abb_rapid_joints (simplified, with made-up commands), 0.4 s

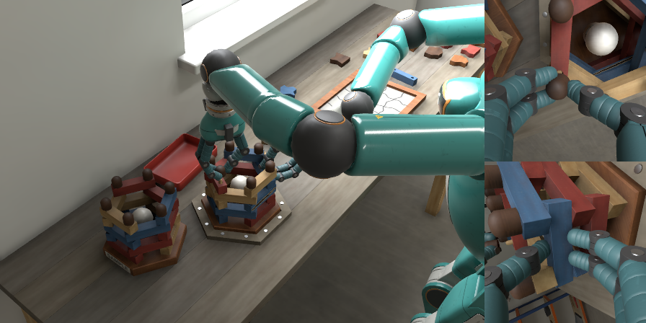R joints 78 24 -83 99 13 -44 -109, 485 177 100, 56 66 -49, -31 -38 -87, 15, tips 0 -22 146, 12 10 145, -12 10 145. L joints 93 65 -82 82 -81 83 -94, 537 291 167, 0 1 -100, -64 -77 -1, 6, tips 0 8 141, 12 -15 146, -12 -15 146. Torso joints 477. Base. Camera 81 1032 924, 37 -67 -65, -88 -48 0
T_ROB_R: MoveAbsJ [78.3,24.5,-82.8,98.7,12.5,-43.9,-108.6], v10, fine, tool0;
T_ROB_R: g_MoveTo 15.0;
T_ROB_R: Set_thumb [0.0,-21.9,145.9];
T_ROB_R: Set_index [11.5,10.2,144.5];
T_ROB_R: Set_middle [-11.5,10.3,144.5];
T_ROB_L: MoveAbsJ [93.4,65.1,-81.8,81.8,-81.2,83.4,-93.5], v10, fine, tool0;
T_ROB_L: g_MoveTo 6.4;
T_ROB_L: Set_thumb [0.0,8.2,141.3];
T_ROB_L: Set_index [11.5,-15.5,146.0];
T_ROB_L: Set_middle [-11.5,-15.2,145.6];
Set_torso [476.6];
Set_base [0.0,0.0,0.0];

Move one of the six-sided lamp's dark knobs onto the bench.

T_ROB_R: MoveAbsJ [78.7,22.6,-83.6,95.0,13.6,-42.5,-109.2], v40, fine, tool0;
T_ROB_R: g_MoveTo 0.0;
T_ROB_R: Set_thumb [0.0,-10.9,143.2];
T_ROB_R: Set_index [11.5,10.1,145.5];
T_ROB_R: Set_middle [-11.5,10.4,145.6];
T_ROB_L: MoveAbsJ [94.1,65.2,-81.3,80.7,-80.7,84.4,-94.5], v20, fine, tool0;
T_ROB_L: g_MoveTo 0.0;
T_ROB_L: Set_thumb [0.0,-20.6,122.3];
T_ROB_L: Set_index [11.5,16.3,129.1];
T_ROB_L: Set_middle [-11.5,14.6,129.6];
Set_torso [475.7];
Set_base [-0.1,0.2,0.0];
